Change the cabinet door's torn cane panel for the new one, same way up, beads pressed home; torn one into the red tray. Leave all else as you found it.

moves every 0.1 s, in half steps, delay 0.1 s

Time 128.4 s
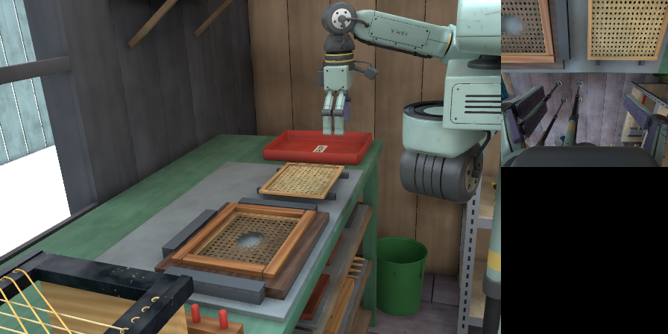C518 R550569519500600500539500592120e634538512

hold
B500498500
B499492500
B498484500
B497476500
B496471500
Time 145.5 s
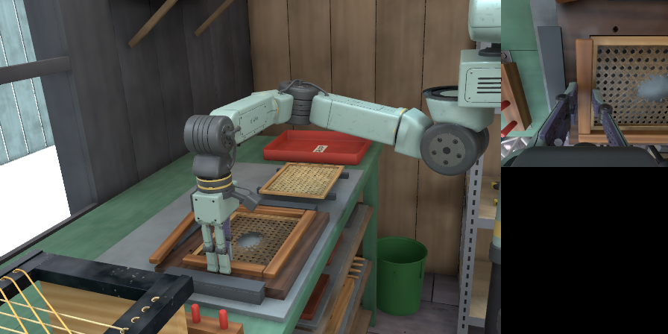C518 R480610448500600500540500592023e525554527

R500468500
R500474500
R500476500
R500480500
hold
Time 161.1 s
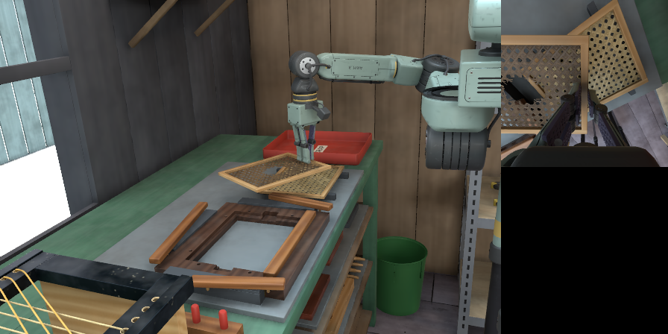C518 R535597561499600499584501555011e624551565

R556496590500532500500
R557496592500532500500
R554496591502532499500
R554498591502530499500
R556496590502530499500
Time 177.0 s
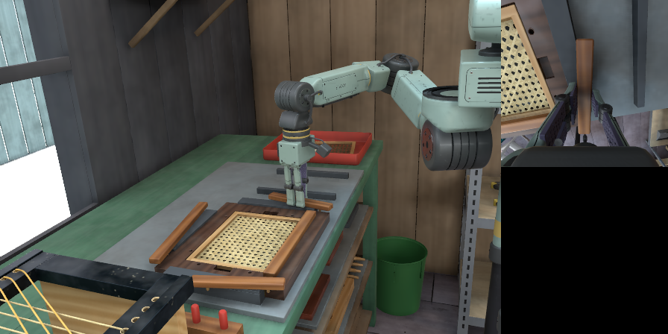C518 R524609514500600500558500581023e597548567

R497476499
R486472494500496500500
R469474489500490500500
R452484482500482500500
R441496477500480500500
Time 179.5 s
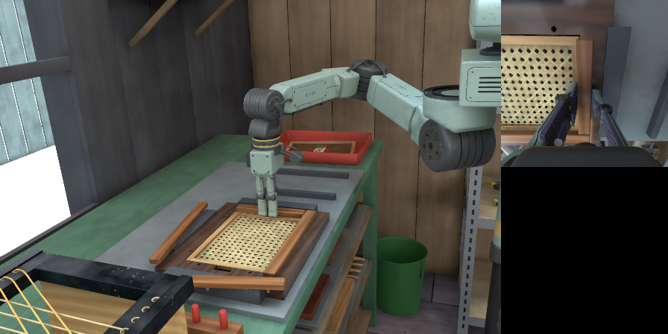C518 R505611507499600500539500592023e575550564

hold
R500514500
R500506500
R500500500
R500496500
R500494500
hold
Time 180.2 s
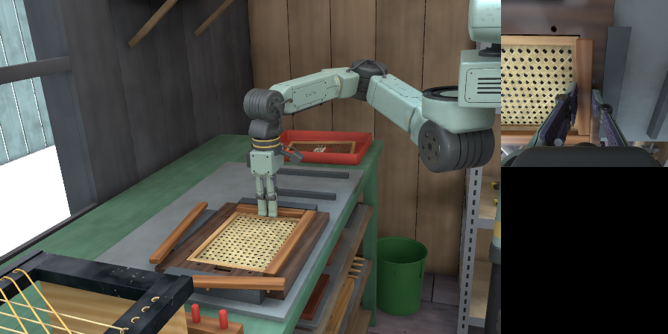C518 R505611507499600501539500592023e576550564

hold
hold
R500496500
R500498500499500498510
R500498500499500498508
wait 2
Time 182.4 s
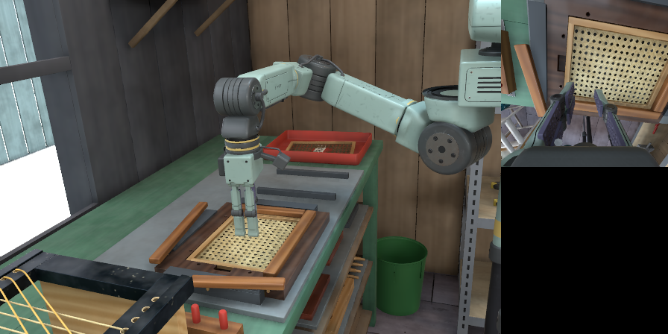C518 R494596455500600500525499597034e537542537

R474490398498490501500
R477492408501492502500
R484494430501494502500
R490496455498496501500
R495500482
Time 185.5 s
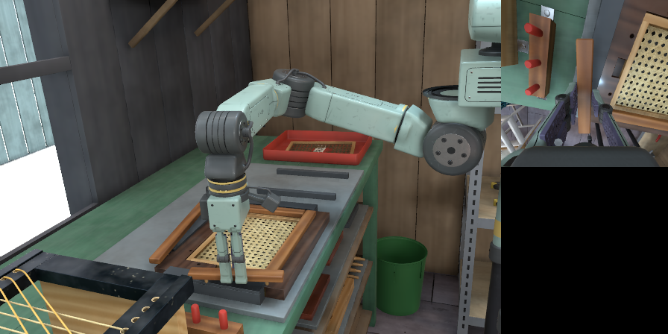C518 R487604431499600500519500598023e521545515

R475496560500520500500
R474500563500522500500
R477504559500522500500
R484512540500516500500
R493518517
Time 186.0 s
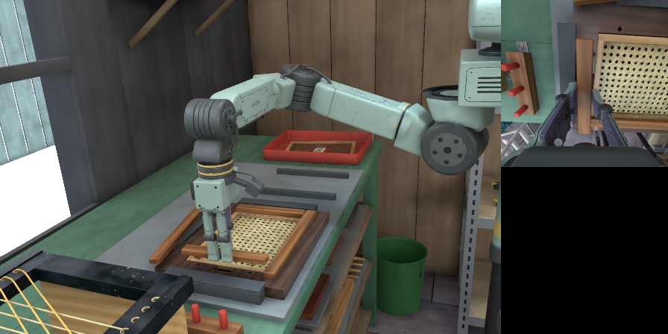C518 R481603446500600500536501593023e527545525

R498514505
hold
hold
hold
R501508497
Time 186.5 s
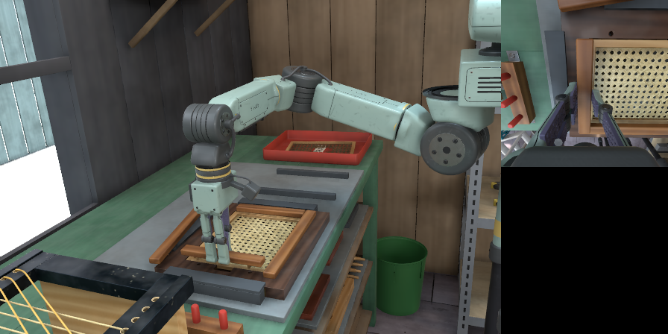C518 R480605449500600500539500592023e527546526

R501514497502500499500
R500516500
R500514500
R500514500
R500516500
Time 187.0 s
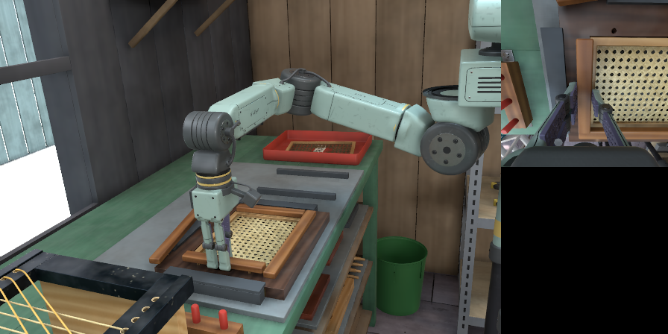C518 R480609448500600500539500592023e526547526

R500516500
R500516500
R500520500
R500526500
hold
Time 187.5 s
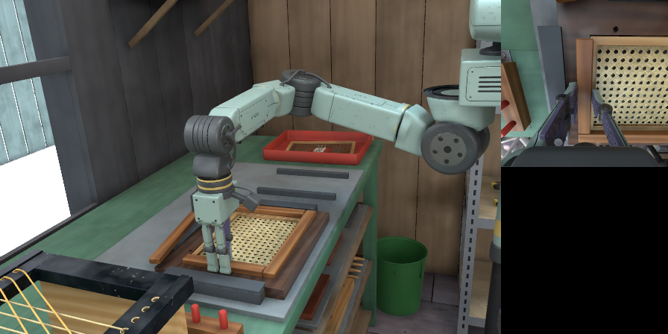C518 R480611448500600500539500592023e526548526

hold
R500516500
R500508500
R500502500
R500496500
hold
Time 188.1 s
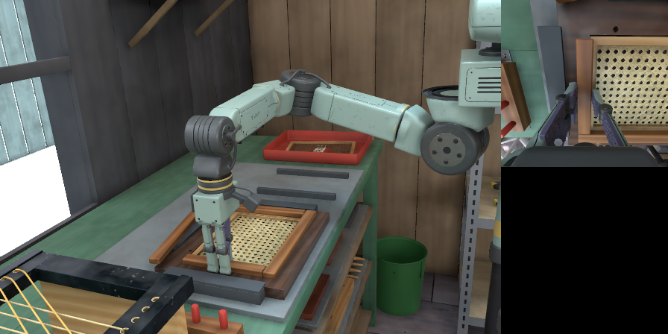C518 R480611448499600500539500592023e526548526

hold
hold
R500498500499500498510
R500498500499500498508
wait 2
R502500499
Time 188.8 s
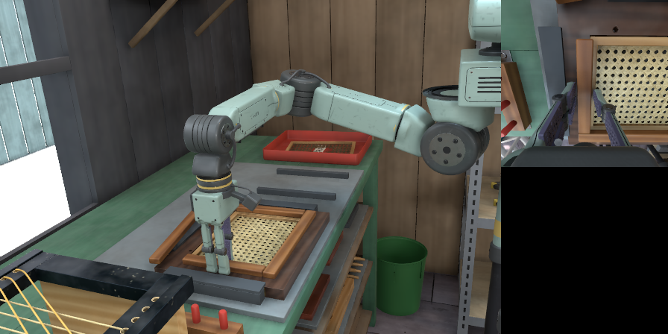C518 R480610448500600500539500592032e526548526

R502488499
R498470501500502500503
R492456511500510500500
R483448524500524500500
R474462541500542500500
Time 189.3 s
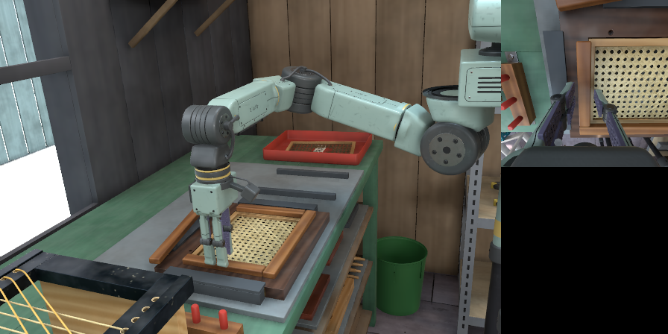C518 R480605449500600500542500591035e527545526

R465480554500558500500
R463490560500564500500
R460490561501566502500
R460490561501564502500
R460490561500566500500
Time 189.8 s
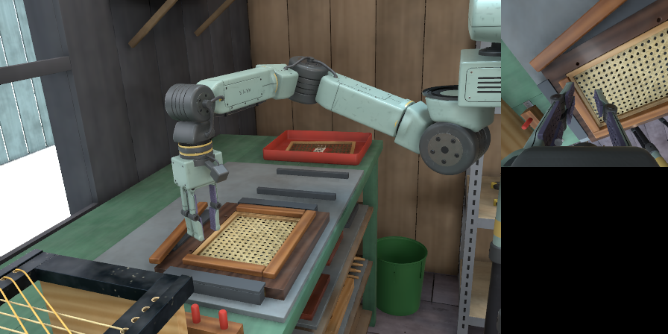C518 R471598463500600500581500558034e532541530

R460490561500566500500
R461490559500564500500
R461490559501564502500e500508504
R462492558501560502500e498514505
R470494547500548500500
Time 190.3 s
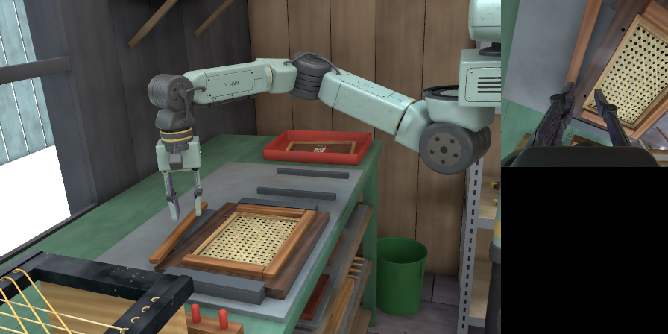C518 R460595479500600500600500500034e533540532

R480496531500532500500
R491498514502514499500
hold
R502500499501500502500
hold
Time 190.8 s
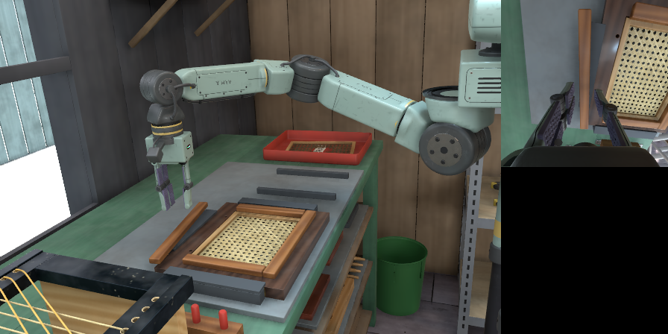C518 R455594487501600500597499474035e533541531

R500500500
R497502499
R499512498
R500524500
R500540500
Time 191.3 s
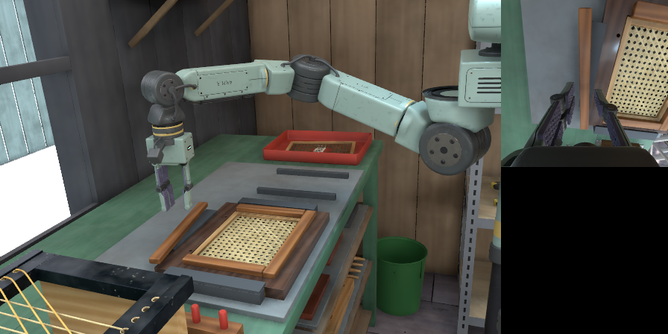C518 R455595487500600500597500474035e533541532

R500550500
R500544500
R498534501
R500526500
R500520500
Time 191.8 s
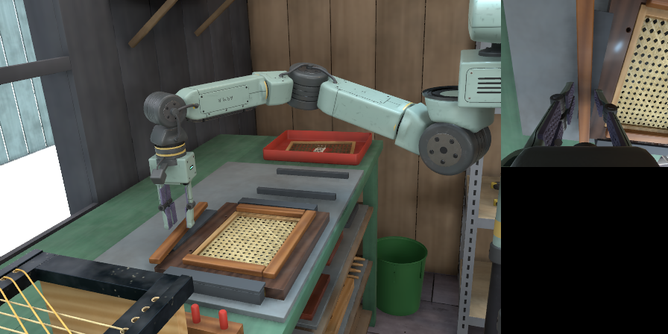C518 R455606487500600500597500474034e532546533

R500510500
hold
hold
R500500500499500498466
hold
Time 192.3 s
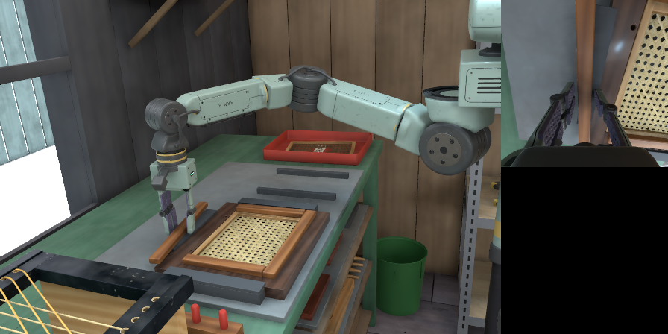C518 R455609487500600500597500474035e532547534

hold
hold
hold
hold
hold
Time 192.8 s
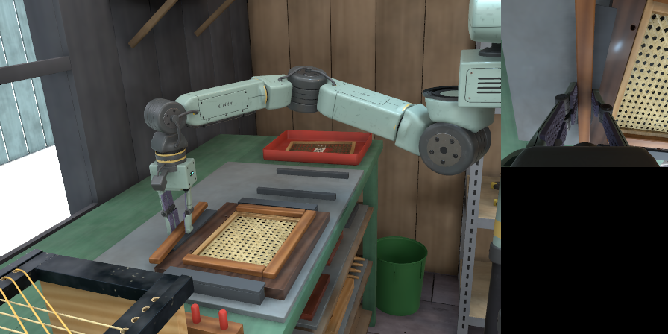C518 R455609487500600500597500474024e532548534

hold
R500492500
R500478500
R512470501501504502500
R532472501500510500500
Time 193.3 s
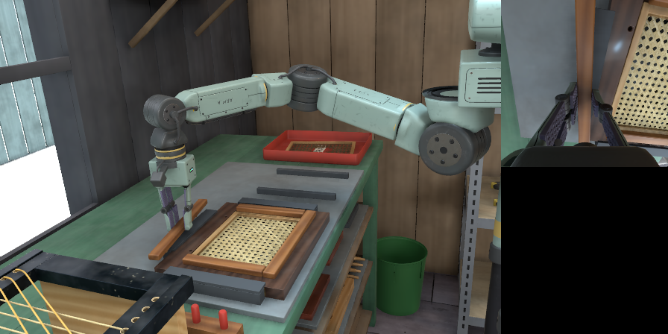C518 R455607487500600500597500474023e532547533

R553480502500514500500
R566490502500516500500
R560506503499514498500
R537518501499510498500
R513518500
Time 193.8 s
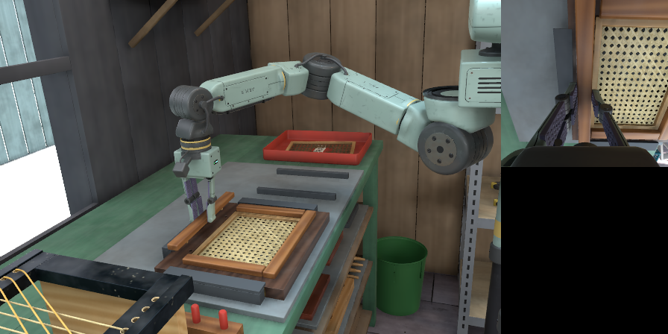C518 R469604487499600500593501462023e541541541

R503510501
hold
R500500500
hold
R500504500
R500510500
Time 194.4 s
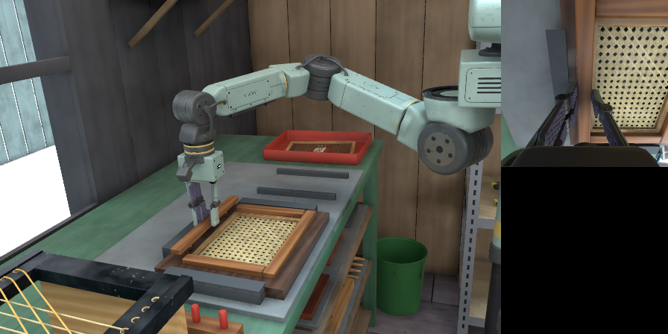C518 R470606487500600500592500461023e542542542

R501514497
R501514497
R502514499
R503516501
R500518500
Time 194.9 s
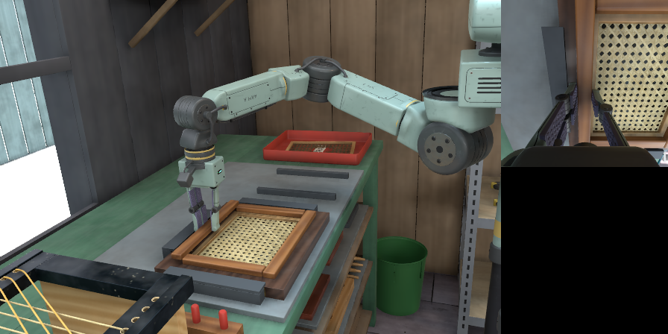C518 R470609487500600500592500461023e542544543

R500516500
R500520500
R500526500
R502526499
hold
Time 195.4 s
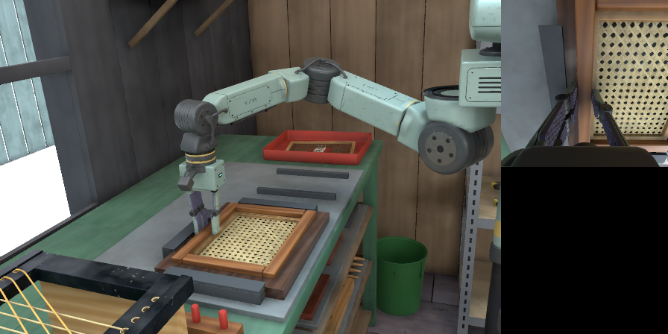C518 R470611487499600500592501461023e541544543

hold
R502516499
R502508499
R502502499
R502496499
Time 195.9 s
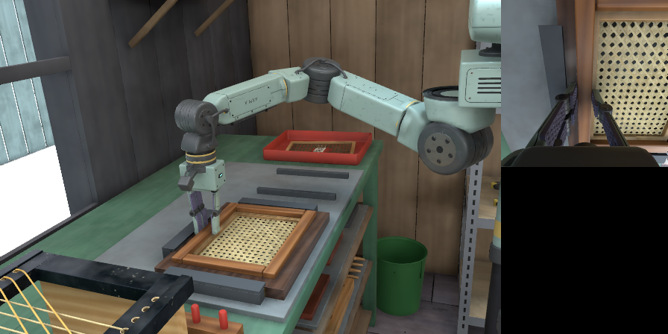C518 R470611487499600500592501461023e541544543

hold
hold
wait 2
R500498500499500498510
R500500500499500498508
hold
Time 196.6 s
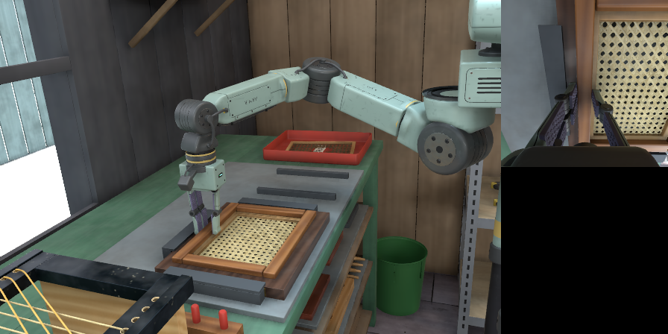C518 R470610487499600500592500461028e542544543

hold
R500498500
R500482500
R501462502500500500540
R506434503500500500540
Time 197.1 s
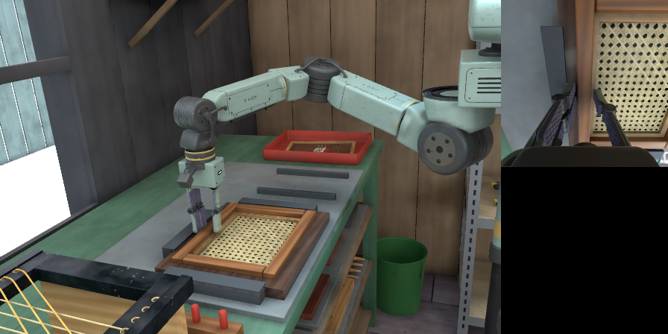C518 R470608487500600500592500461032e541544543

R517414507500500500540e513482504
R545416517500500500540e533488524
R571430528502500499540
R581438535502500499540
R579444531499500498540
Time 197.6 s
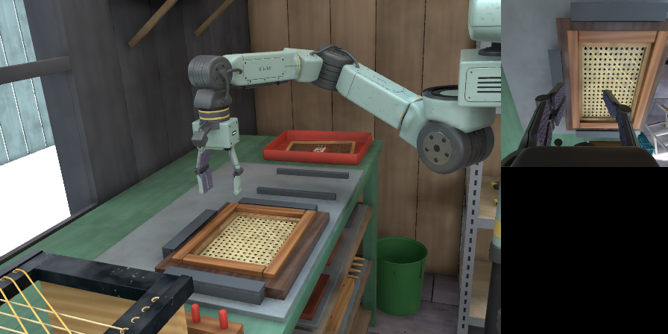C518 R481587492499600500592501461069e550538547

R562458524499500498540
R542474516501500497538
R519490506
R505498502
R501500502
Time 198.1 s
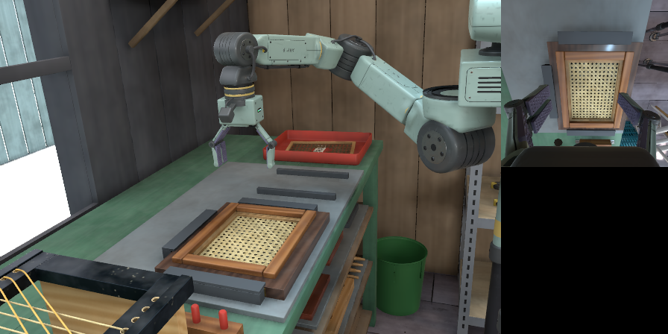C518 R493579496500600500592500461112e562533552

hold
hold
hold
hold
hold
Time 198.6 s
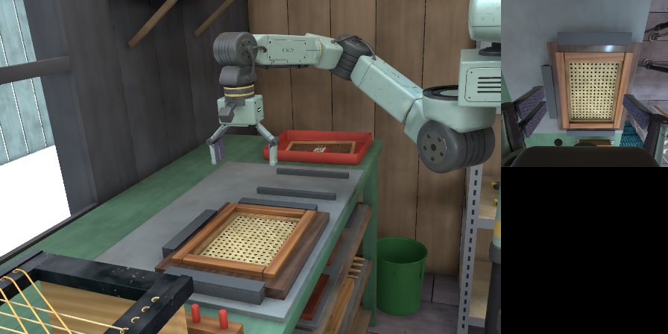C518 R493579496500600500592500461120e562533552

hold
hold
hold
hold
hold
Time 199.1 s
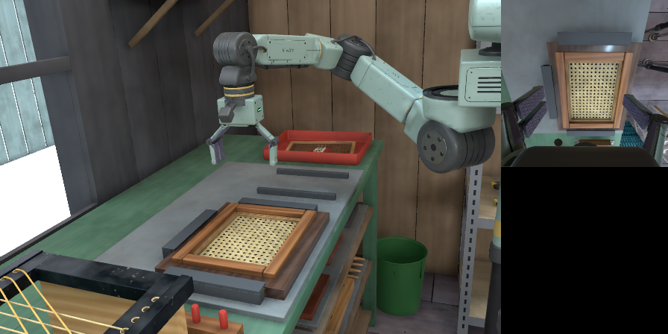C518 R493579496500600500592500461120e562533552

done
